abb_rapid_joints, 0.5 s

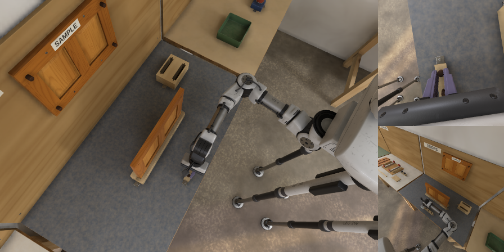R joints 8 88 -91 108 89 -69 -4, 557 420 56, -8 34 -94, 97 24 0, 14. Torso joints 653. Base. Camera 518 635 1143, 16 -35 -92, -78 -62 9
MoveAbsJ [8.1,88.1,-91.2,108.0,88.9,-69.3,-3.9], vmax, fine, tool0;
g_MoveTo 13.6;
Set_torso [653.4];
Set_base [0.0,0.0,0.0];

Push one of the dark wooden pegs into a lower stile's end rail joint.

MoveAbsJ [6.7,93.6,-90.8,109.6,81.3,-69.1,-9.6], vmax, fine, tool0;
g_MoveTo 0.0;
Set_torso [655.6];
Set_base [0.1,0.0,0.0];
